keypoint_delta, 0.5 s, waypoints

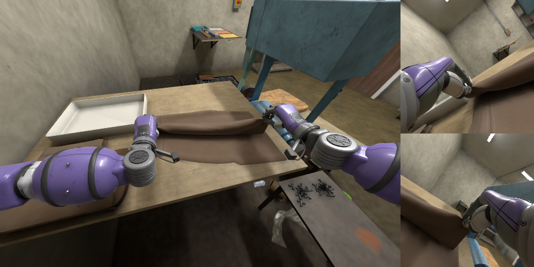R 253 327 395, -16 72 68, -17 -70 70, 0, tips 17 45 122, 20 59 126, 4 56 124, -12 53 122. L -175 351 372, -16 72 67, 17 69 -70, 0, tips 15 -45 122, 21 -58 126, 4 -56 125, -13 -51 122. Base. Head -6 46. Camera 412, 0 72 70, 100 0 0

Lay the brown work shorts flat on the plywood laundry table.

R516545442495490510496489508t503521489i500481492m500494497r500501500 L509527463497490512498489510t504477488i498519492m501507497r500499500 B500500500
